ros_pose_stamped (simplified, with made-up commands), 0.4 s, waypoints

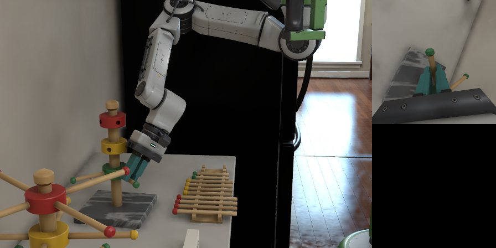R 859 97 131, 55 21 -81, 76 27 59, 14. Base. Camera 1017 1441 671, -22 -93 -28, -97 23 -1
pose: {position: {x: 0.8593, y: 0.0974, z: 0.1310}, orientation: {x: 0.545, y: 0.779, z: 0.257, w: 0.174}}
gripper: {position: 0.0140}
base: {forward: 0.0000, left: 0.0000, turn_left: 0.000}

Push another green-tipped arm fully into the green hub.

pose: {position: {x: 0.8570, y: 0.0992, z: 0.1320}, orientation: {x: 0.546, y: 0.779, z: 0.258, w: 0.171}}
gripper: {position: 0.0216}
base: {forward: -0.0001, left: 0.0001, turn_left: 0.001}
